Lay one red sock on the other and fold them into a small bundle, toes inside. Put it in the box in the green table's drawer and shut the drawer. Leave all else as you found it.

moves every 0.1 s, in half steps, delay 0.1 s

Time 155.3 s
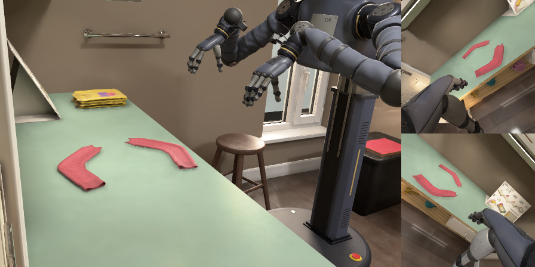C519 R509563620500600500412500453096t515488623i521606624m504606625r487607622l472604602e536559699 L551567534500600500588500547096t515512623i521394624m504394625r487393622l472396602e628544493

hold
B503500501
B512500502
B524500504
B536500506
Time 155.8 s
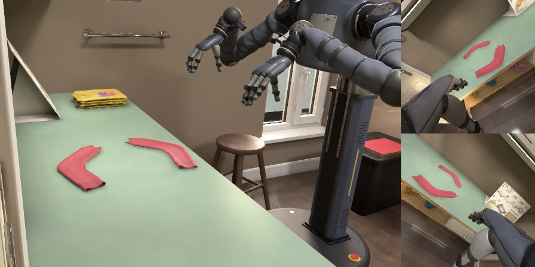C519 R506562618500600500412499452096t515488623i521606624m504606625r487607622l472604602e532559696 L548567532500600500588500548096t515512623i521394624m504394625r487393622l472396602e624544490

B546500508
B554500509
B560501510
B565501511
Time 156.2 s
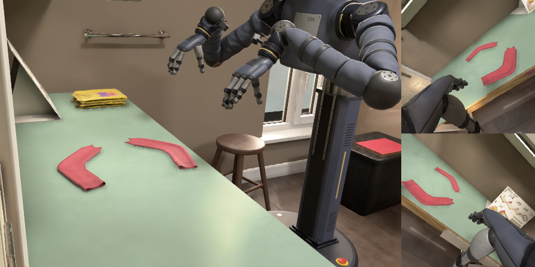C519 R486563603500600500413500450096t515488623i521606624m504606625r487607622l472604602e510559683 L530567519500600500587500550096t515512623i521394624m504394625r487393622l472396602e609544479

B567501510
B566500509
B564500509
B559501510
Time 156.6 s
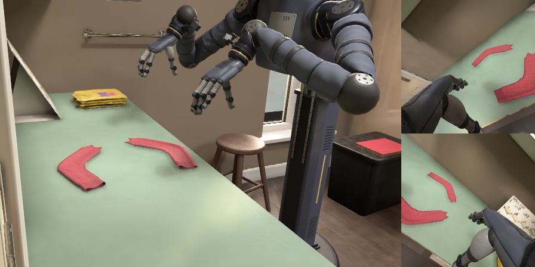C519 R462563585500600500415500448096t515488623i521606624m504606625r487607622l472604602e484559665 L508567502500600500585500552096t515512623i521394624m504394625r487393622l472396602e588544465

B552501510
B543500506
B533500503
B521500503
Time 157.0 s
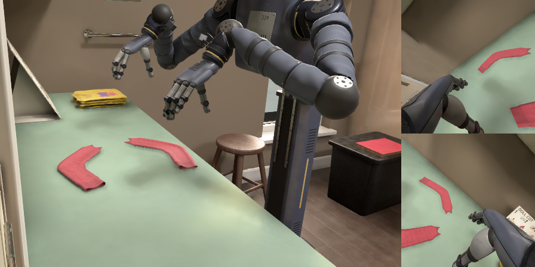C519 R445563572500600500416500446096t515488623i521606624m504606625r487607622l472604602e467559653 L494568490501600500584499554096t515512623i521394624m504394625r487393622l472396602e575544455

B509500502
hold
hold
hold
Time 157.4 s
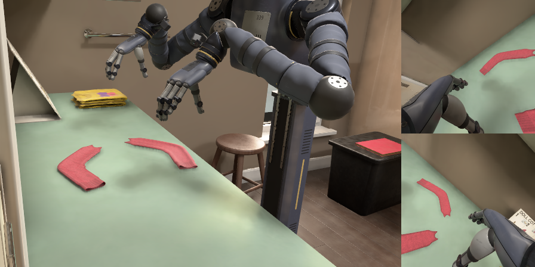C519 R444562571500600500416500445096t515488623i521606624m504606625r487607622l472604602e465559651 L493567489500600500584500555096t515512623i521394624m504394625r487393622l472396602e573544454

hold
hold
hold
hold
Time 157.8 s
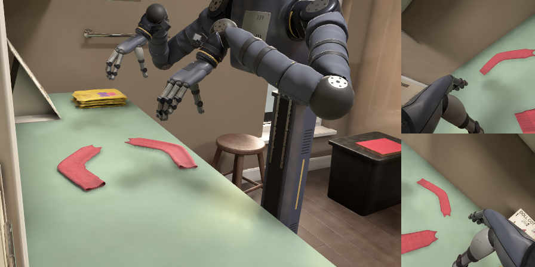C519 R444563571500600500416500445096t515488623i521606624m504606625r487607622l472604602e465559651 L492567489500600500584500555096t515512623i521394624m504394625r487393622l472396602e573544454

hold
hold
hold
R500506500e500506500 L500506500e500506500
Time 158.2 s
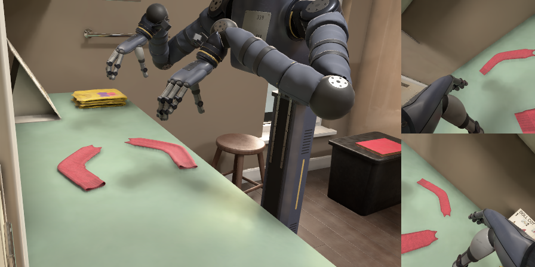C519 R444563571500600500416500445096t515488623i521606624m504606625r487607622l472604602e465559651 L492567489500600500584500555096t515512623i521394624m504394625r487393622l472396602e573544454

R500520500e500520500 L500520500e500520500
R500534500e500534500 L500534500e500536500
R500546500e503542503 L500546500e503544500
R500552500e505546506 L500552500e504546502
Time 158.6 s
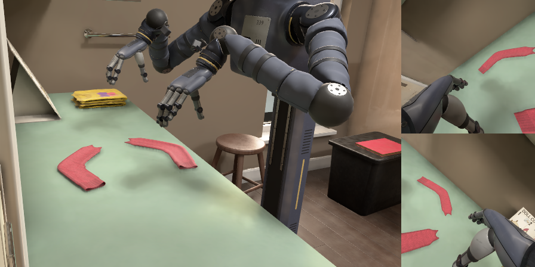C519 R444569571500600500416500445096t515488623i521606624m504606625r487607622l472604602e465565652 L492574489500600500584500554096t515512623i521394624m504394625r487393622l472396602e573551454

R500548500e503544503 L501548502e503544500
R500544500e501544502 L501544502e500542500
R500540500e500542500 L500540500e500542500
R500540500e500542500 L499540498e500542500
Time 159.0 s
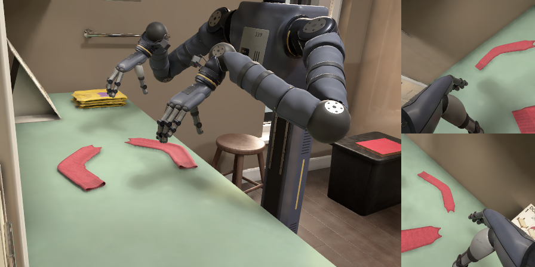C519 R444580571500600500416500445096t515488623i521606624m504606625r487607622l472604602e466575652 L493584489500600500584500555096t515512623i521394624m504394625r487393622l472396602e574560454

R502540499e500542500 L500540500e500542500
R502540499e500542500 L500540500e500540500
R501540502e500540500 L500540500e500540500
R500538500e499540498 L500538500e499540498
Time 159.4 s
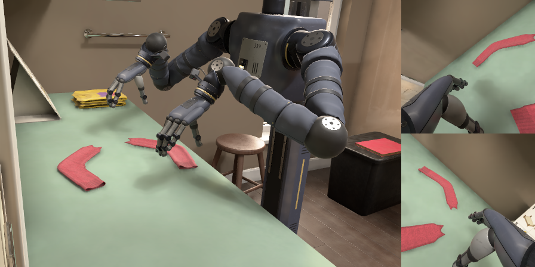C519 R444588571500600500416500445096t515488623i521606624m504606625r487607622l472604602e466583652 L492593489500600500584500555096t515512623i521394624m504394625r487393622l472396602e574569454

R500532500e493538495 L500532500e496538498
R500518500e492528494 L500518500e496526498
hold
hold
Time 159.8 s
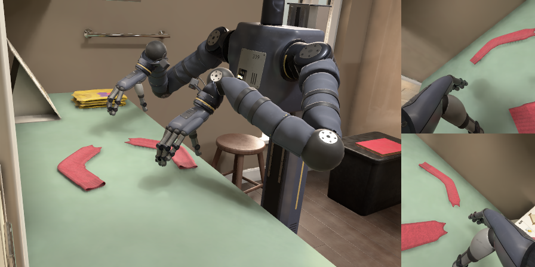C519 R444593571500600500416500445096t515488623i521606624m504606625r487607622l472604602e464589651 L492597489500600500584500554096t515512623i521394624m504394625r487393622l472396602e573574453

hold
hold
hold
Re492484512
Re480454529
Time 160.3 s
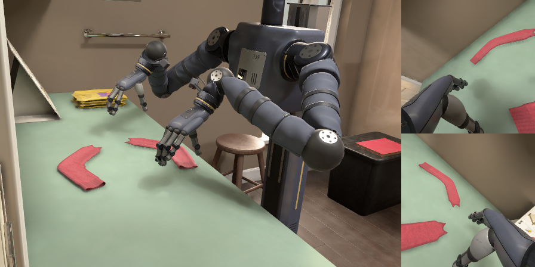C519 R444593571500600500416500445096t515488623i521606624m504606625r487607622l472604602e464588652 L492597489500600500584500554096t515512623i521394624m504394625r487393622l472396602e573574454

Re472432539
Re472426539
R500500500e476428533
Re479430528
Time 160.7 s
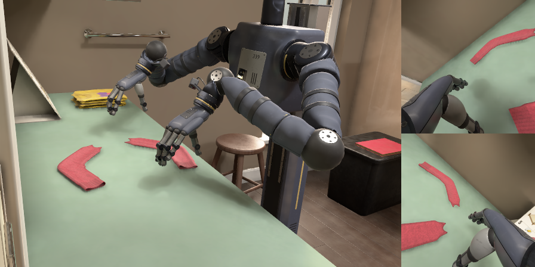C519 R444593571500600500416500445096t515488623i521606624m504606625r487607622l472604602e458573660 L492597489500600500584500555096t515512623i521394624m504394625r487393622l472396602e573574454

Re482434522
Re485440520
Re487442513
Re489444512
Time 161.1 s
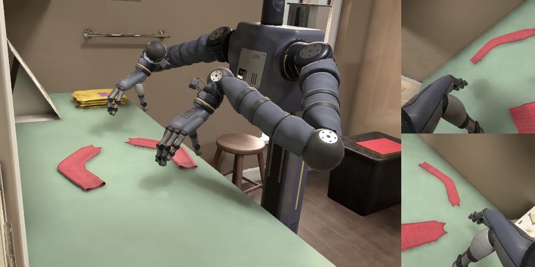C519 R444593571500600500416500445096t515488623i521606624m504606625r487607622l472604602e455560663 L492597489500600500584500555096t515512623i521394624m504394625r487393622l472396602e573574454

Re491446508
Re494454508
Re494454502
Re494454502
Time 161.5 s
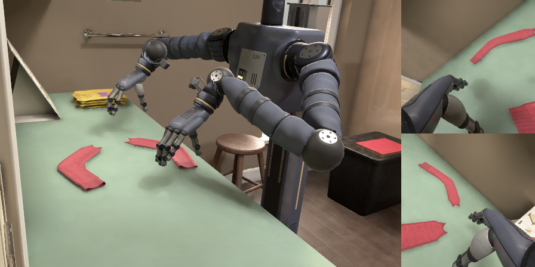C519 R444593571500600500416500445096t515488623i521606624m504606625r487607622l472604602e453549665 L492597489500600500584500554096t515512623i521394624m504394625r487393622l472396602e573574454

R500500500e496456501
Re497458503
Re496458498
Re497458497 Le500502500
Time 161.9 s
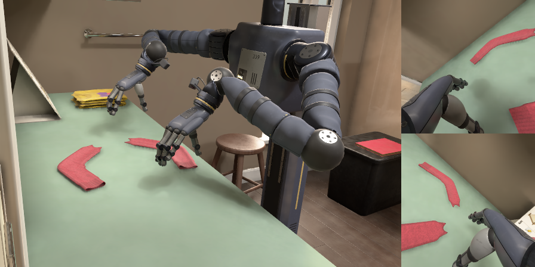C519 R444593571500600500416500445096t515488623i521606624m504606625r487607622l472604602e452540665 L492597489500600500584500554096t515512623i521394624m504394625r487393622l472396602e573574454

Re499458496
Re499456496
Re499456493
Re500452490
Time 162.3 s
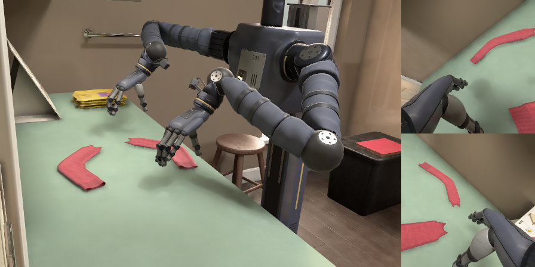C519 R444593571500600500416500445096t515488623i521606624m504606625r487607622l472604602e452531664 L492597489500600500584500554096t515512623i521394624m504394625r487393622l472396602e573574454

Re501450489
Re503448487
Re504444486
Re505442481
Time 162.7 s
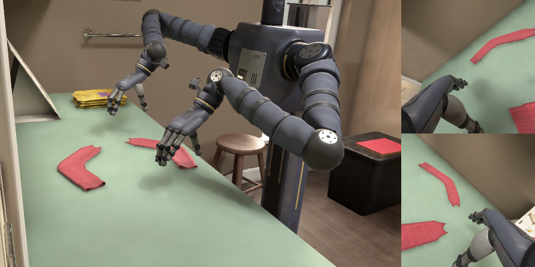C519 R444593571500600500416500445096t515488623i521606624m504606625r487607622l472604602e453520661 L492597489500600500584500555096t515512623i521394624m504394625r487393622l472396602e573574454

Re505448481
hold
hold
hold
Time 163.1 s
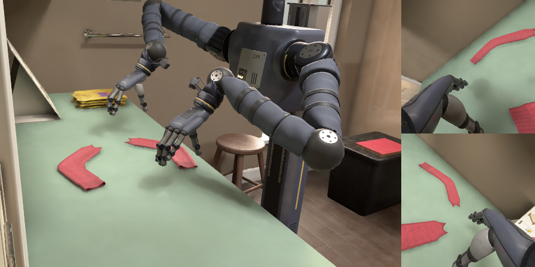C519 R444592571500600500416500445096t515488623i521606624m504606625r487607622l472604602e453513659 L493597489500600500584500555096t515512623i521394624m504394625r487393622l472396602e573574454

hold
R504504492500488500500t500508501i500492501m500492500r500492500l500494503 L499502521503502500500t500492501i500508501m500508500r500508500l500506503
R506510479500476497500t500512501i500488501m500488500r500488500l500491505e494522502 L497504544t500489501i500512501m500512500r500512500l500509505
R509516467499462496500t500512501i500487501m500488500r500488500e490536503 L493508573506504501500t500488501i500513501m500512500r500512500
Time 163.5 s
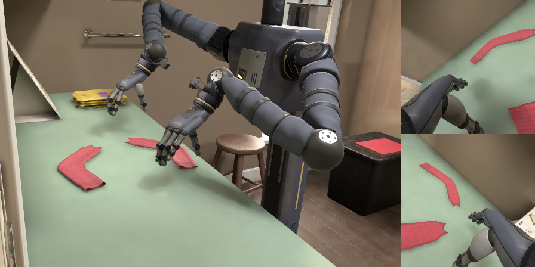C519 R445593569500600500420500441093t515493624i521600625m504602625r488602622l472601604e453515659 L492598492500600501584499554093t515507624i521400625m504398625r488398622l472399604e570576455

R510522458498450494500t500512500i500489500m500488500r500488500l501494503e487540497 L490512589507506502500t500488500i500511500m500512500r500512500l501506503
R510524455498444494500t500512500i500489500m500488500r500488500l501491503e486536493 L492524582507506502500t500488500i500511500m500512500r500512500l501509503
R513526456496446495500t500512500i500490500m500488500r500488500l500490502e485534482 L496536561t500488500i500510500m500512500r500512500l500510502
R512532459497462497500t500506500i500498500m500499500r500495500l500492501e481534474 L497540544t500494500i500502500m500501500r500506500l500508501
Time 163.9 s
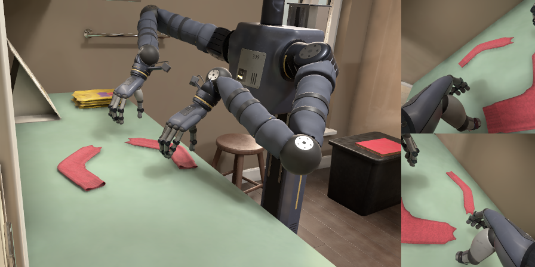C519 R447598561504600500446503416062t515508624i521585626m504586625r488586622l473589609e450523656 L491602508499600505586498551062t515492624i521415626m504414625r488414622l473411609e561583461

R512540464499480498500t501518498i500492499m500496499r500496500l499496499e479536468 L497536531t501482498i500508499m500504499r500504500l499504499
R510542471t500501500i500498500m500499500l499502498 L498524517t500501500i500501500m500501500l499498498
R506536479t501514498i500490499m500492499l499500498 Lt500487498i500509499m500507499l499500498
R503522487t499494500i500501500m500498500l500500499 Lt499506500i500499500m500502500l500500499
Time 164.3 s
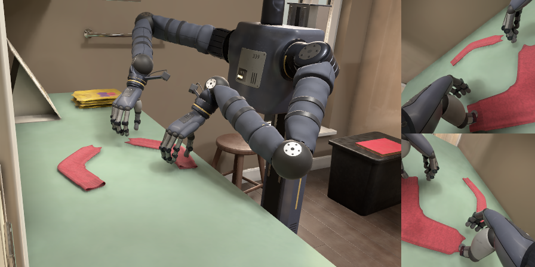C519 R449606553505600500458503409046t515519624i521579625m504581625r488580622l472583610e446529650 L490608514499600505586498551047t516482624i521421625m504419625r488420622l472417610e560586464

R502508496
Lt500507501
hold
hold
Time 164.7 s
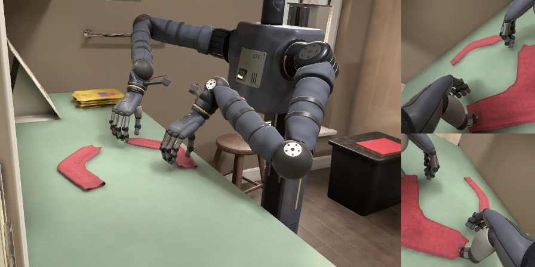C519 R449608553505600500458502409049t515515624i521579625m504579625r488580622l473582609e445529649 L490608514499600505586498551050t515485624i521421625m504421625r488420622l473418609e560586464

R503504500 L502504499
R503508500 L503508497
R504510499 L503510497500502500500
R504510499 L502510499
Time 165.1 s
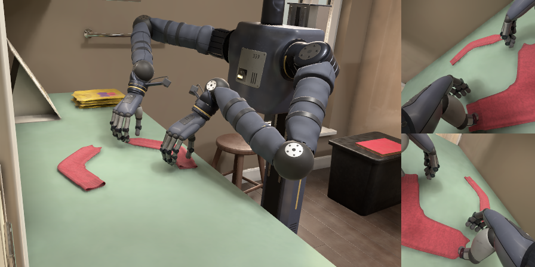C519 R450609553505600500458502409049t515515624i521579625m504579625r488580622l473582609e445530649 L491609513499600505586498550050t515485624i521421625m504421625r488420622l473418609e562586464

R503510500 L502510499
R503510500 L503510500
R502510499 L503510500
R502510499 L502510499
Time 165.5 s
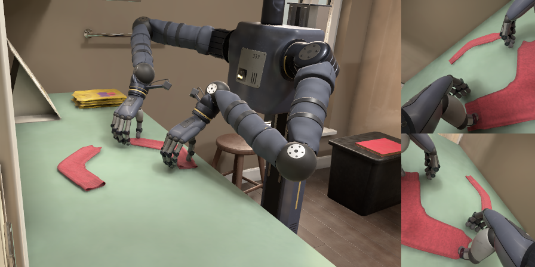C519 R450612552505600500458502409049t515515624i521579625m504579625r488580622l473582609e445532648 L491611513499600505587498550050t515485624i521421625m504421625r488420622l473418609e563587464

R500510500 L500510497
R500510500 L500510500
R500510500 L500510500
R501512502m500501501 L500510500
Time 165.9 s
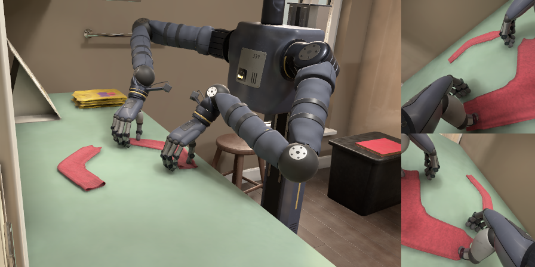C519 R450613552505600500458502409049t514514624i521579625m504579624r488580622l473582609e444533648 L491613513499600505587498550050t515486624i521421625m504421625r488420622l473418609e564587464

R500500500 L500500500m500500501
Rt501500501
Rm500501501
hold
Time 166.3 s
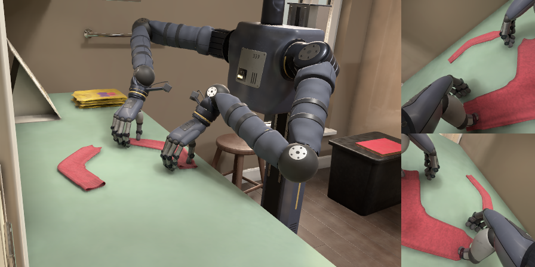C519 R450613552505600500458502409050t515514624i521579625m504578625r488580622l473582609e444533648 L491613513499600505587498550050t515486624i521421625m504421625r488420622l473418609e564587464

Lm500499501
hold
R500502503m500501501r500496500l500496500 Lr500504500l500504500
R501504504t500506499i500497500m500499500r500494500l500494500 L501502502t500494500i500503500m500501500r500506500l500506500
R501504504t500511499i500495500m500497500 L503502503t500489499i500505500m500503500
